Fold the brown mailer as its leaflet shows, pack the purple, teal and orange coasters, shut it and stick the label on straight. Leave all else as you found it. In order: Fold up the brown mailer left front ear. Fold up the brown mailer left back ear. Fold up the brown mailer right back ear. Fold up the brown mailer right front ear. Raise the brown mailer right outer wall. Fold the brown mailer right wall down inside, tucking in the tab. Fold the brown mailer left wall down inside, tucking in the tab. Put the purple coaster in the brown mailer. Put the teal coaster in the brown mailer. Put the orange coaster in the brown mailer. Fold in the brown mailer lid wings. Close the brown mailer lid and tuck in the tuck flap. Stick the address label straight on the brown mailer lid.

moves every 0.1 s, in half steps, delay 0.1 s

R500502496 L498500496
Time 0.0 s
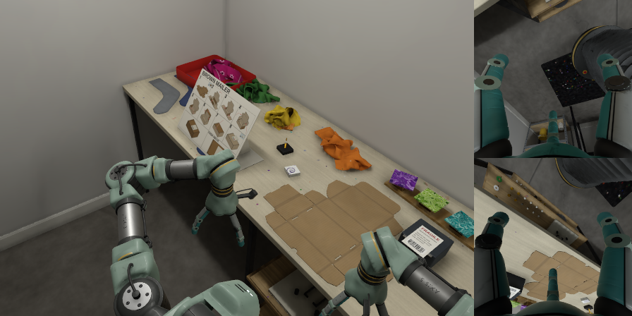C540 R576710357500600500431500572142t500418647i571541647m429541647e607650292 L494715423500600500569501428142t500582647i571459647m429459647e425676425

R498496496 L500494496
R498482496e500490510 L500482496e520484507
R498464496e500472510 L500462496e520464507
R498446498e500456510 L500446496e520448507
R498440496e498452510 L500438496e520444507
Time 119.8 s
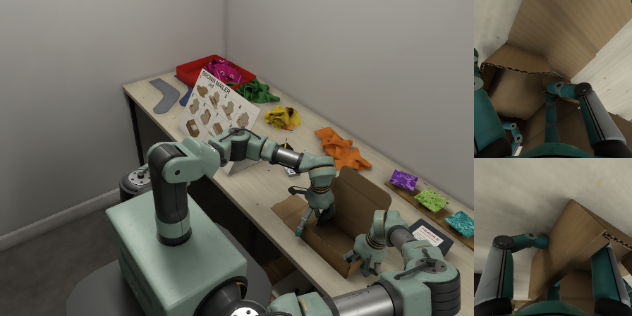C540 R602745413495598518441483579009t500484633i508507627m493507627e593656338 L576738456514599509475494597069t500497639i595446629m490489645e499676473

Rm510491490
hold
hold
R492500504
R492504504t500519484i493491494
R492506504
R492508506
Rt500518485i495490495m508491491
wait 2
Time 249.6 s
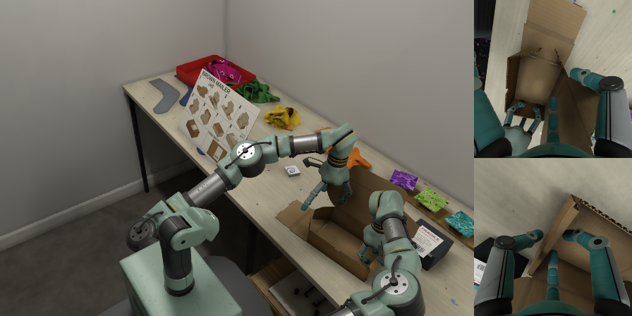C540 R613737413515599500431510572037t500473647i523513646m477513646e585675343 L580714455500600499489501599111t500540647i596444628m465480647e509673451

R492480496 L442504494e470516551
R490468494 L422502497
R486450492 L436502498
R484434485
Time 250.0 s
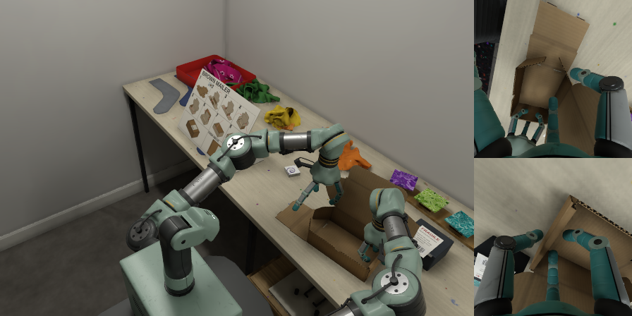C540 R613734413515599500431510572037t500473647i523513646m477513646e584673342 L571714455501600500489500599111t500540647i596444628m465480647e502673460

R486442486
R490466490
hold
hold
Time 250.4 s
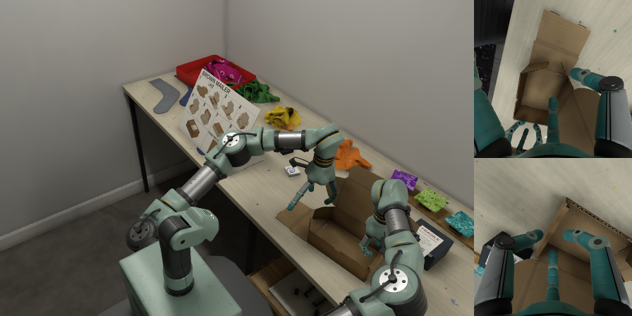C540 R611725411515599500431510572037t500473647i523513646m477513646e582668341 L569714455501600499489501599111t500540647i596444628m465480647e498673463

hold
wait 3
R494500498 L494500496
hold
R494498498
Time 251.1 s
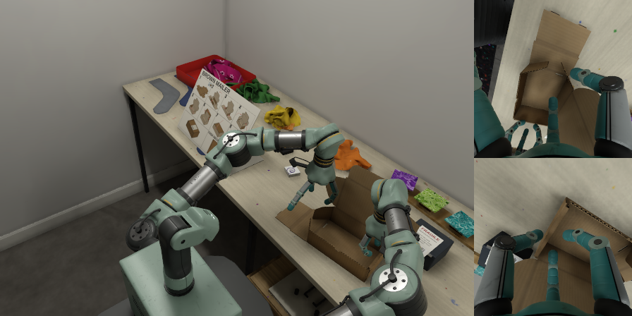C540 R611725411515599500431510572037t500473647i523513646m477513646e582668341 L569714455500600499489501599111t500540647i596444628m465480647e499673463

hold
L496502498
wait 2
R496494498e497506526 L496494498e520504487
R496482498e497494526 L494482496e520492487
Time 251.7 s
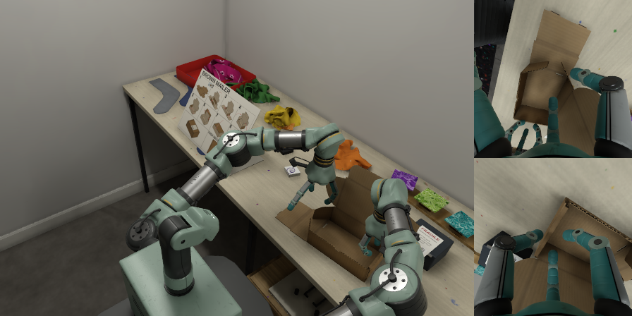C540 R611724411515599500431510572037t500473647i523513646m477513646e582667341 L569714455500600499489501599111t500540647i596444628m465480647e499673463

R496466498e499478526 L494466496e518476487
R494452496e499468526 L494454496e518464487
R494442496e499462526 L496444498e521456485
R496438496e497460528 L496440498e521454483
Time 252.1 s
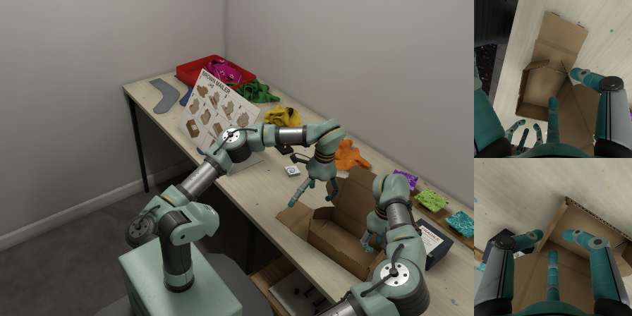C540 R611719411515599500431510572037t500473647i523513646m477513646e581662341 L569709455500600499489501599111t500540647i596444628m465480647e498667463

R496442498e499462528 L496444498e521456483
R496448498e499464528 L494450498e520460487
R496452498e501466528 L494454498e520462487
R496452498e501466528 L494452498e520462487
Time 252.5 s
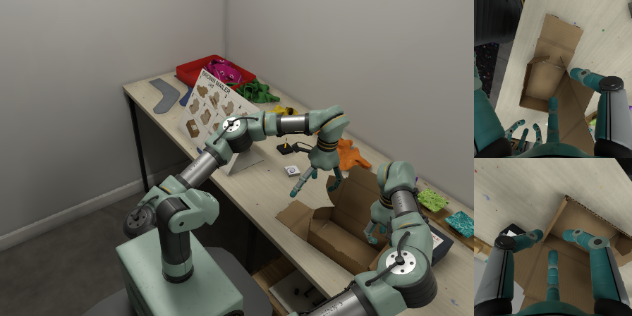C540 R611709411515599500431510572037t500473647i523513646m477513646e581652341 L569698455501600499490501599111t500540647i596444628m465480647e498657462

R496450498e501466528 L496450498e521460485
R496448498e501466528 L494450496e523460485
R496450498e499466528 L494452496e523462485
R496454498e501470528 L494456496e522466487
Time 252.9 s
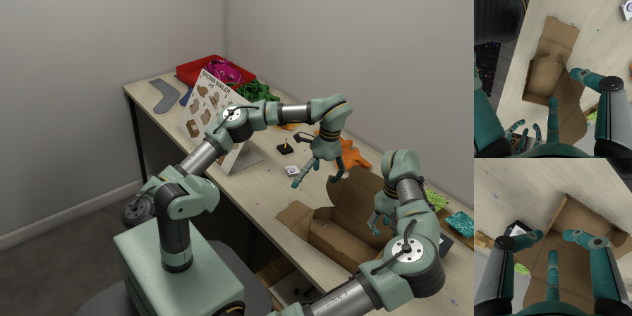C540 R611699411515599500431510572037t500473647i523513646m477513646e581643341 L569689455501600499489501599111t500540647i596444628m465480647e498648462

R496454498e501468530 L494454498e522464487
R496452498e501468530 L494452498e522462487
R496452498e501466530 L494452498e523460485
R494450498e499466530 L494452496e523460485
